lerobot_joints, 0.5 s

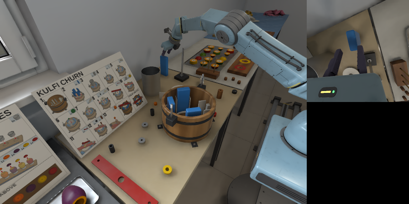R joints 3 59 -32 52 27 56 140, 811 -187 165, 49 -7 -87, -16 -99 -1, 39. Torso joints 472. Base. Camera 241 643 564, 52 -59 -62, -78 -62 -6
{"j1.pos": 2.6, "j2.pos": 59.5, "j3.pos": -32.2, "j4.pos": 51.7, "j5.pos": 26.8, "j6.pos": 55.8, "j7.pos": 139.7, "grip.pos": 55, "t1.pos": 472.5, "forward.pos": 0.0, "left.pos": 0.0, "turn_left.pos": 0.0}

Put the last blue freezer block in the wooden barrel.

{"j1.pos": 4.1, "j2.pos": 65.8, "j3.pos": -32.2, "j4.pos": 44.3, "j5.pos": 27.3, "j6.pos": 56.1, "j7.pos": 141.9, "grip.pos": 55, "t1.pos": 472.5, "forward.pos": 0.0, "left.pos": -0.2, "turn_left.pos": 0.0}
